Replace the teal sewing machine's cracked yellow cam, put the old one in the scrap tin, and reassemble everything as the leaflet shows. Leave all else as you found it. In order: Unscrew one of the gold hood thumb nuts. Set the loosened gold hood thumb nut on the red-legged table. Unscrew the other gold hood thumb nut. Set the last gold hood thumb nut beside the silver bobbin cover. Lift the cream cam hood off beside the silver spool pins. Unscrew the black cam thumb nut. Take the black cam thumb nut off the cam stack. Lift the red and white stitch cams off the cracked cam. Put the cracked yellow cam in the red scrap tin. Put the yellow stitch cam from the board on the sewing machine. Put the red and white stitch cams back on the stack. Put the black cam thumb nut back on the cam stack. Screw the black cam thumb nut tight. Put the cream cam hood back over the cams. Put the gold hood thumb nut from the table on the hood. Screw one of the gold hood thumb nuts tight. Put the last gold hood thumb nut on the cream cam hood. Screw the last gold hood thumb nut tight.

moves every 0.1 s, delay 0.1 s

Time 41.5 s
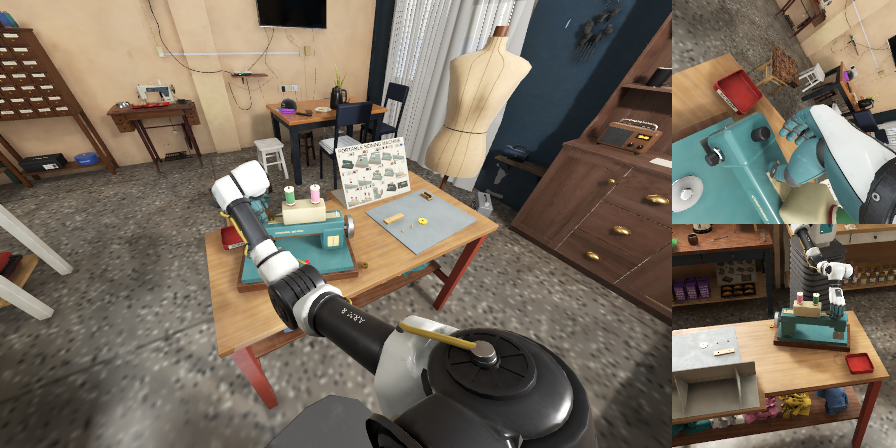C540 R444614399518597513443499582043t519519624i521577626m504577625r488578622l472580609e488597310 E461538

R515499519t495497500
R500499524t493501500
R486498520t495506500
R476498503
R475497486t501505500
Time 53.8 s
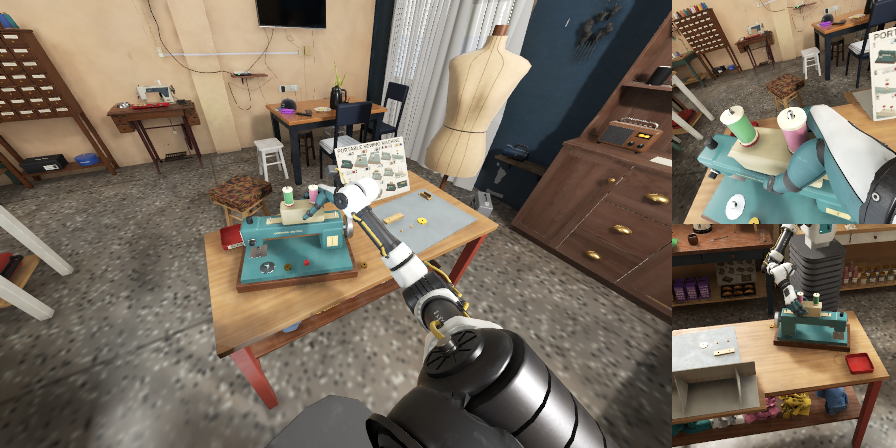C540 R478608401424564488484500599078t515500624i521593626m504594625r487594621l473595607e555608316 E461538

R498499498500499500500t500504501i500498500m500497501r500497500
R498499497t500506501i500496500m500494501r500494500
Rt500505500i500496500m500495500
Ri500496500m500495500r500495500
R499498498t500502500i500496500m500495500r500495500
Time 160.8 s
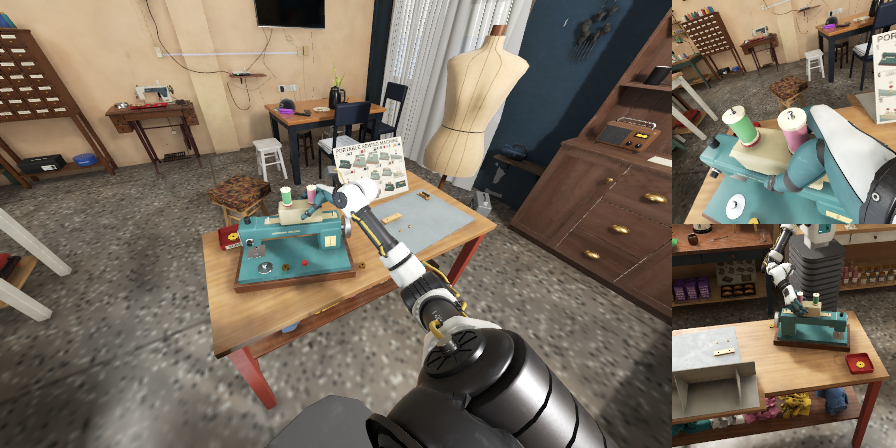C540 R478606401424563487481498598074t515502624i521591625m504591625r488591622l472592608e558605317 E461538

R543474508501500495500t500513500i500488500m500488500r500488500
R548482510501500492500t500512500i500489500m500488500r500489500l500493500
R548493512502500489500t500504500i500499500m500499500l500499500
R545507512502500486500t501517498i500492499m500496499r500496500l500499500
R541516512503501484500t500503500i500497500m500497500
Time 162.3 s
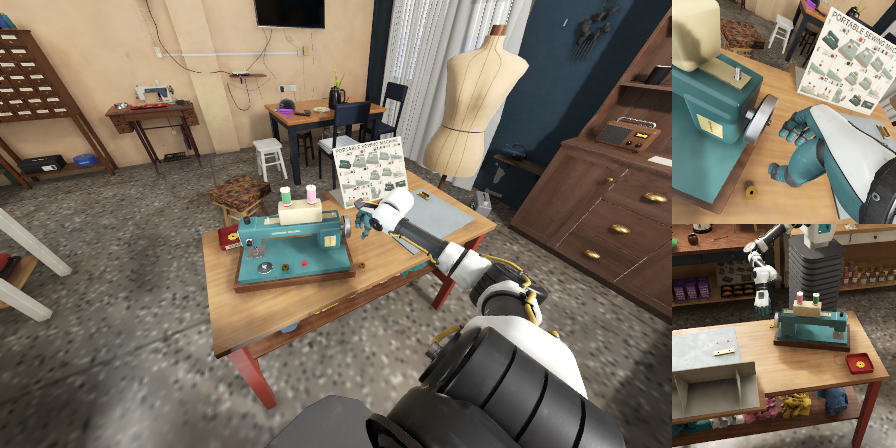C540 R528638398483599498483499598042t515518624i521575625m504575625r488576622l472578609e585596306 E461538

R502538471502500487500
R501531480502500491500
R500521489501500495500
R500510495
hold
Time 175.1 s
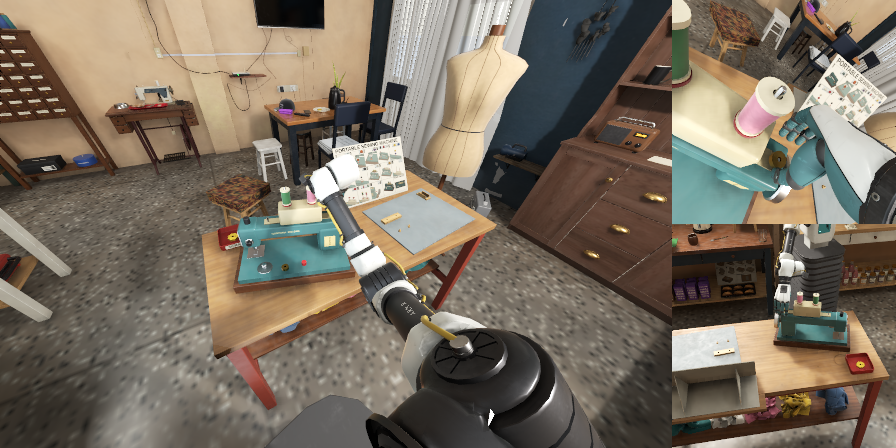C540 R497615410500600500483500599051t510511624i521577626m504577625r488578622l473580609e527605322 E461538

R506498521t505506501
R520498516t502509500
R527498502t497509500
R526498487t491506499
R513499476t489498500
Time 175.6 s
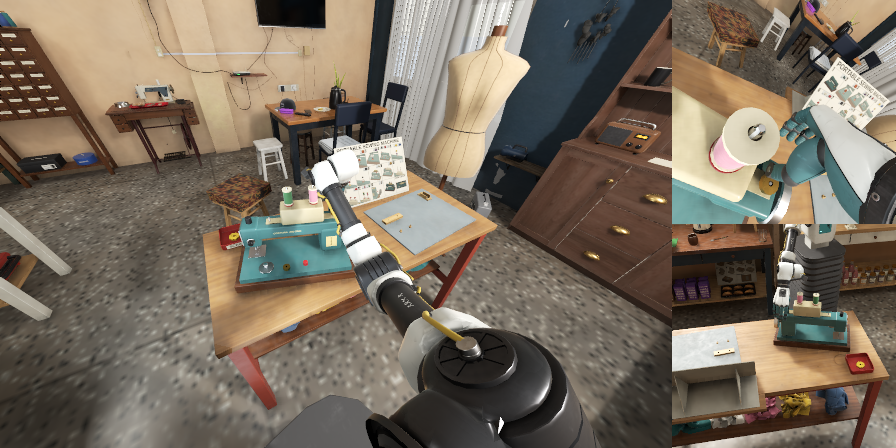C540 R503614416500600500484500599037t522525624i521577626m504577625r488578622l473580609e533602324 E461538

R495500474t492491501
R480499484t496491501
R474498497t500494500
R479498510t502497500
R490498520t506502500
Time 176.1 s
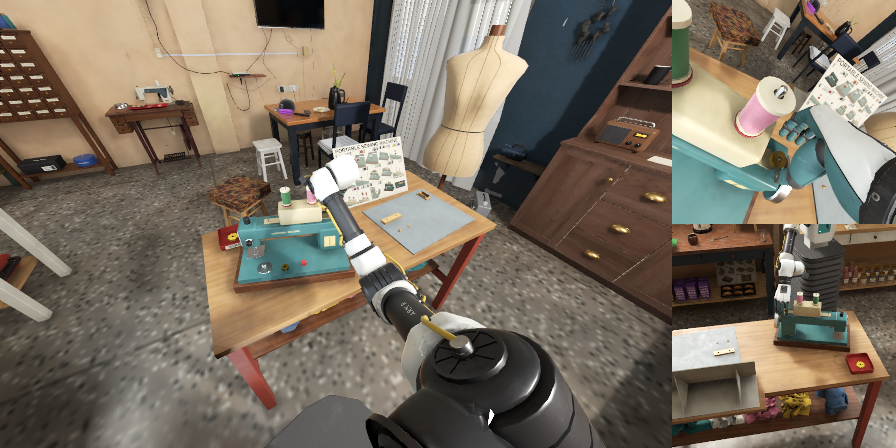C540 R497614410500600500483500599051t509511624i521577626m504577625r488578622l473580609e527605322 E461538

R506498522t505506500
R521498516t502510500
R528498503t497510500
R527498488t491509500
R515500476t489500500
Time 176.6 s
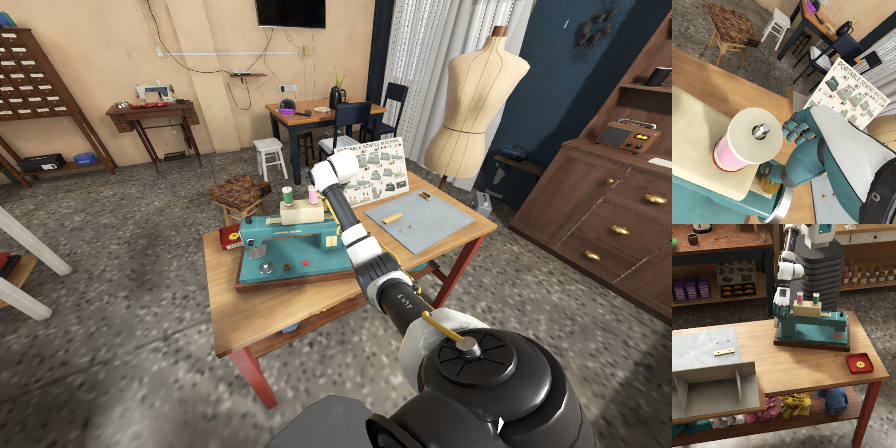C540 R503614416500600500484500599038t524524623i521577626m504577625r488578622l473580609e533602324 E461538

R497500472500499499500t490492501
R486499478t494489501
R487498488t497491501
Rt501494500
Rt504498500
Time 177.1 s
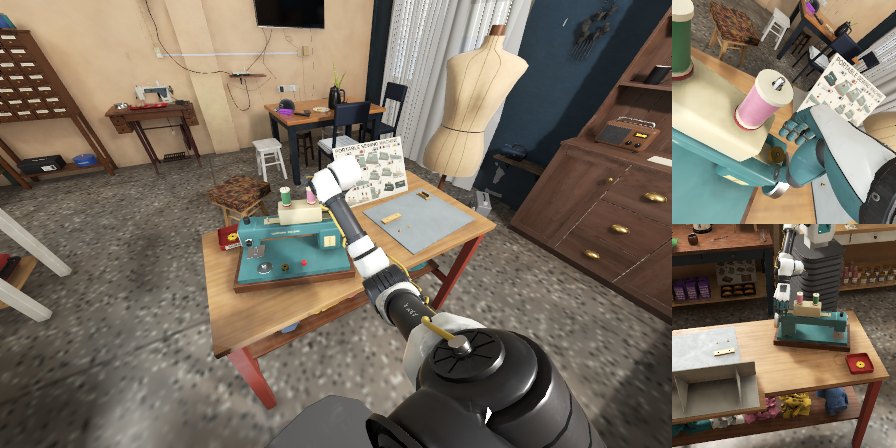C540 R500614408500600500483500599046t510516624i521577626m504577625r488578622l473580609e533607321 E461538

Rt504501500
Rt503502500
hold
R494498502
R485498508
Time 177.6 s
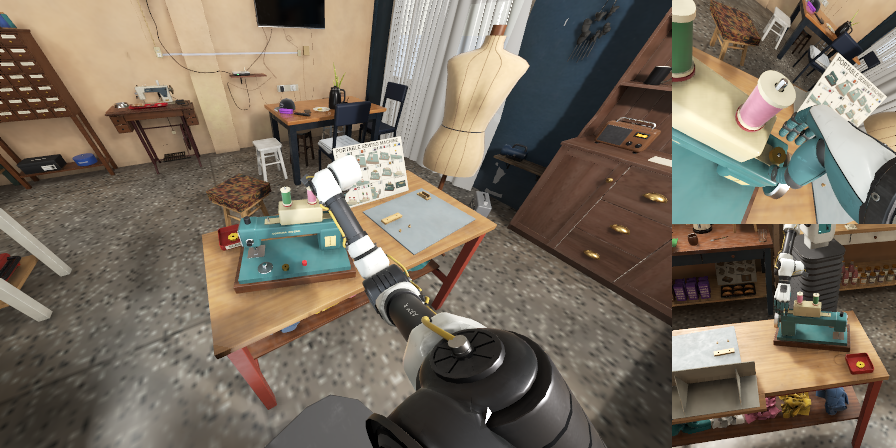C540 R501615408500600500484500599046t514516624i521577626m504577625r488578622l473580609e532607321 E461538

R484498514
R491498520t501503500
R505498521t501506500
R520498515t498507500
R527498502t496506500
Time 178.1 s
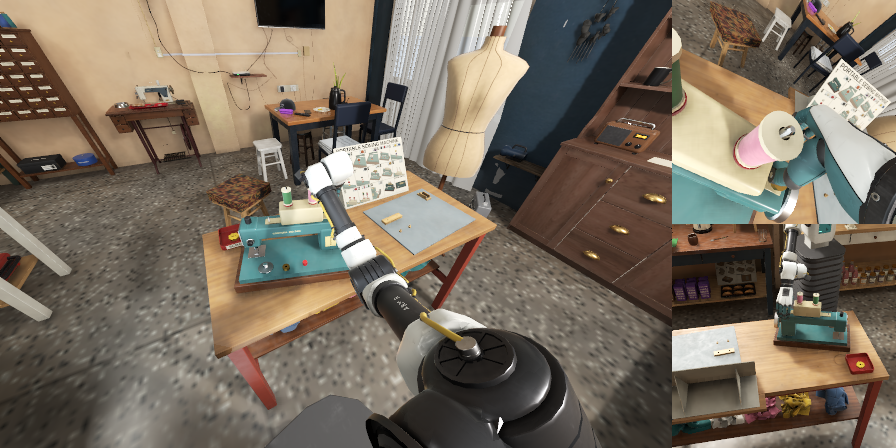C540 R498615416500600500483500599047t521515625i521577626m504577625r488578622l473580609e527601325 E461538

R525498486t493502500
R511499475t493497500
R493498475t496495500
R480497485t499496500
R477499496t502497500
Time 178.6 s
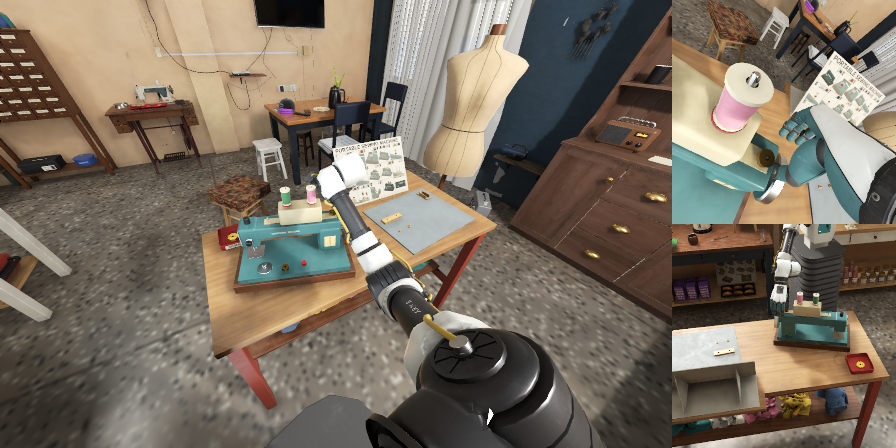C540 R503614410500600501484499599043t512519624i521577626m504577625r488578622l473580609e533605322 E461538

R480499509t506499500
R486499521t507503500
R501498525t505506500
R521498520t501508500
R530497504t499503500
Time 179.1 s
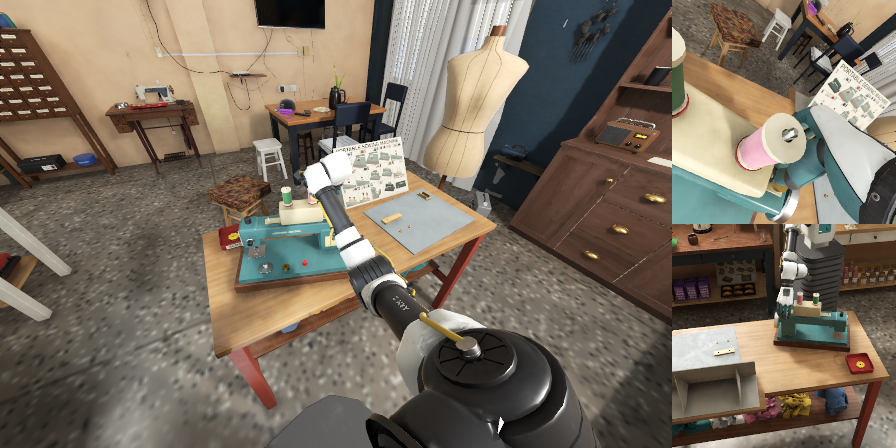C540 R497615417501600500483500599046t518516624i521577626m504577625r488578622l473580609e527600325 E461538

R524497483t497501500
R507497472t498499500
R491498475
R481498486t500498500
R477499497t502498500
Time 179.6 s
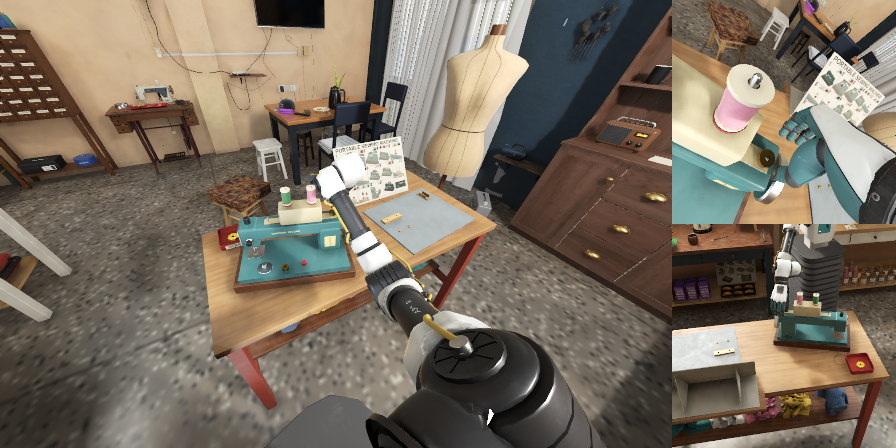C540 R502614410501600501484499599045t512517624i521577626m504577625r488578622l473580609e532606322 E461538

R480498499t504500500
R490499493t505503500
R507498492t503503500
R525498497t500501500
R528497506
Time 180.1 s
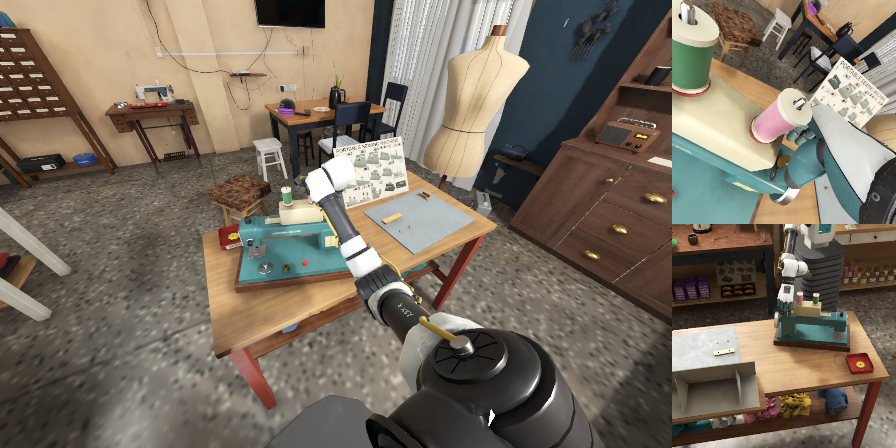C540 R498615408501600500483500599047t516515624i521577626m504577625r488578622l473580609e530607320 E461538

R516498513
R500498510
R491498499
R487498490
R484498490
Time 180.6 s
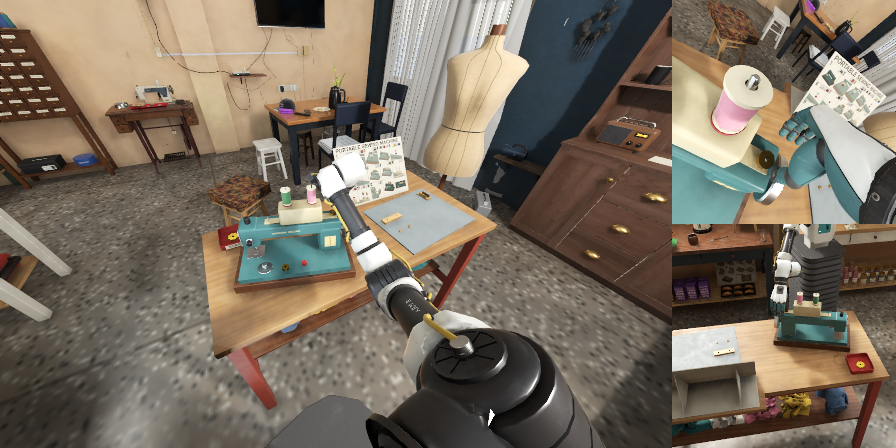C540 R503615411501600500483500599047t512515624i521577626m504577625r488578622l473580609e533605322 E461538

R482498496
R482498503t505503500
R488498502t504505500
R497498492t503506500
R511498488t500502500
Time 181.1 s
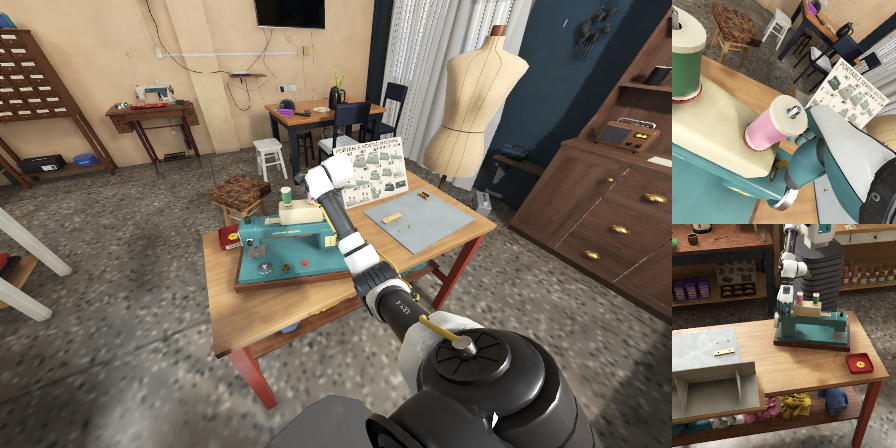C540 R496614410501600500483500599046t516516624i521577626m504577625r488578622l473580609e528606321 E461538

R526498494t499500500
R528497505t498499500
R515498513
R500498511
R491498499
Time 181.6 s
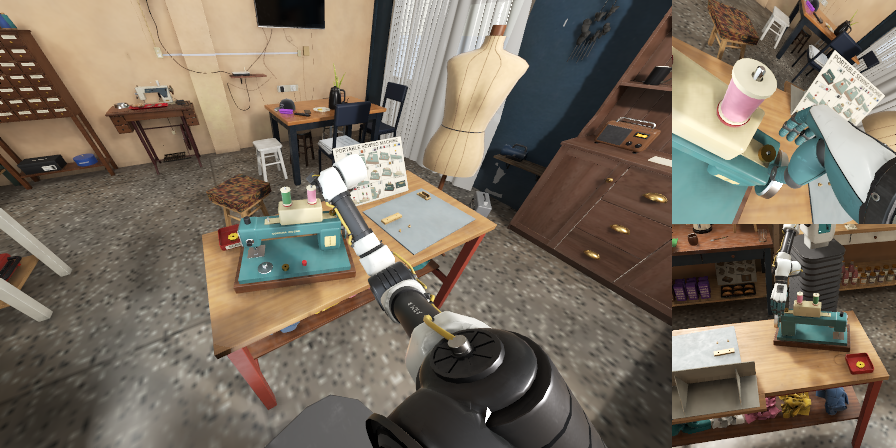C540 R504614412500600500483500599045t515517624i521577626m504577625r488578622l473580609e534604323 E461538

R487498490
R485498489
R482498494t506500500
R480498498t507501501
R490498498t506504500
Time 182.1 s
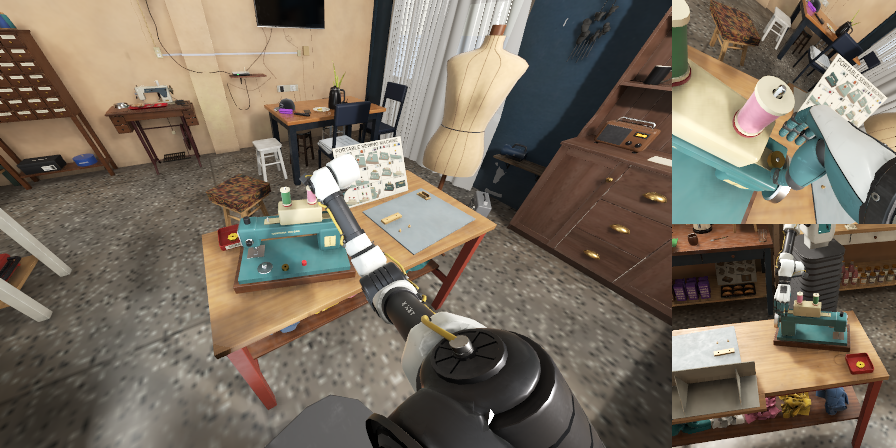C540 R498614409500600500483500599049t513513624i521577626m504577625r488578622l473580609e527606322 E461538

R509498494t502503500
R518499492t499501500
R513498494
hold
hold
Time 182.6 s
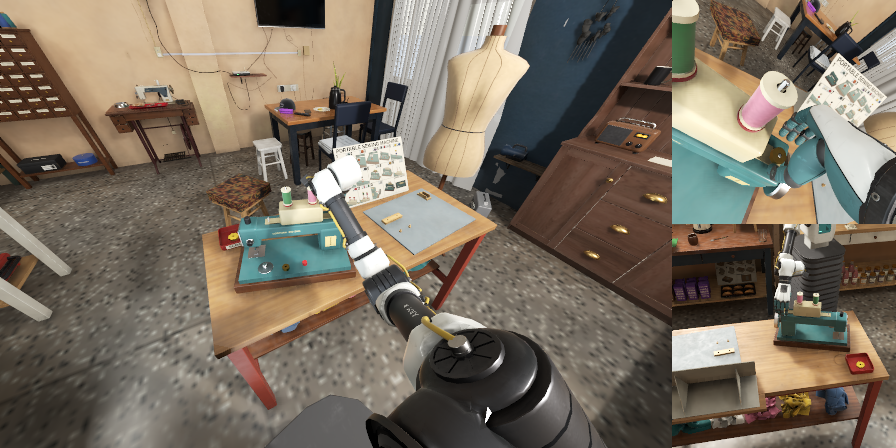C540 R501614408500600500483500599045t516517624i521577626m504577625r488578622l473580609e533607321 E461538

R498498499
hold
hold
hold
hold
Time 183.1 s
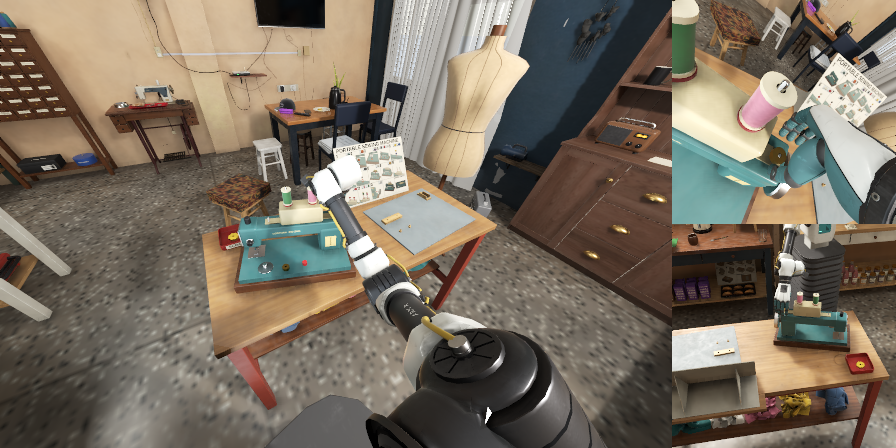C540 R501615408500600500483500599045t516517625i521577626m504577625r488578622l473580609e533607321 E461538

hold
R508498501
R514498504
R512498510
R503498513
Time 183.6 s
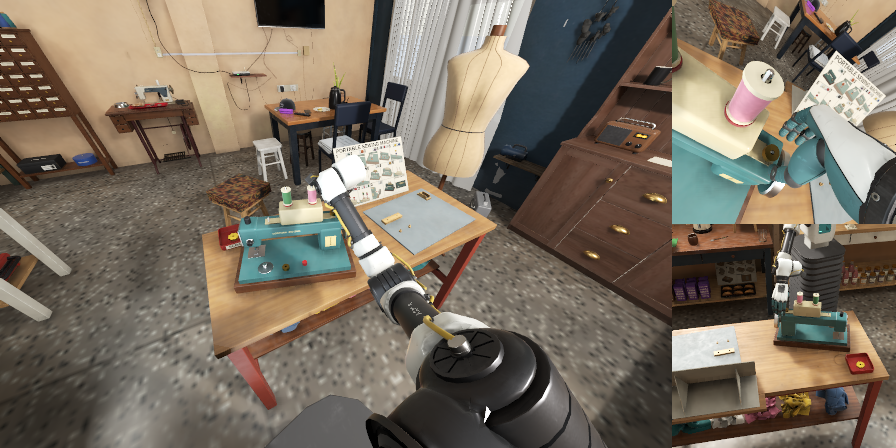C540 R505615410500600500483500599045t516517625i521577626m504577625r488578622l473580609e536606322 E461538

R495497504
R490497493
R486498489
R483498492
R482498500t504501500
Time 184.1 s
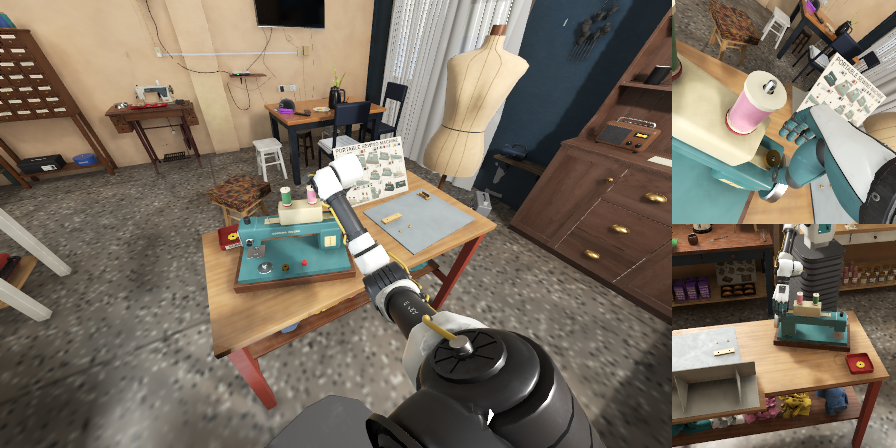C540 R500614409501600500483500599049t511513624i521577626m504577625r488578622l473580609e531606322 E461538

R483498504t506503500
R491498498t504505500
R502499489t502506499
R519498490t500502500
R530497499t499500500
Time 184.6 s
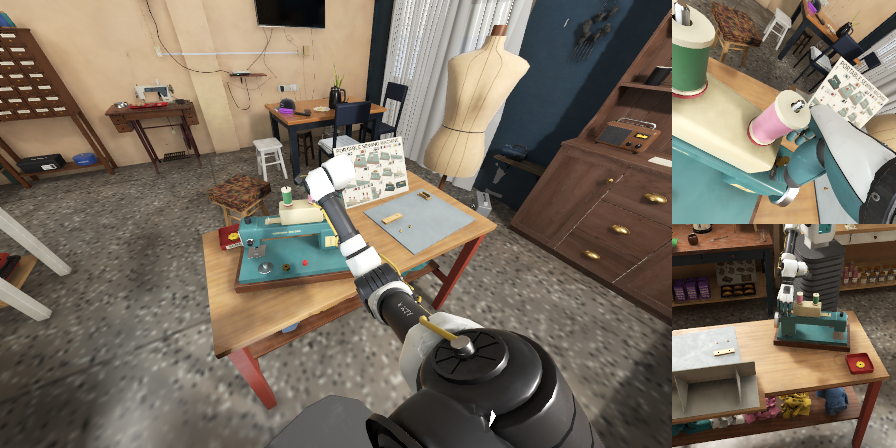C540 R499615408501600500483500599044t517518624i521577626m504577625r488578622l473580609e532607320 E461538

R524497510t498499500
R507498514
R494499505
R489498493
R486498489
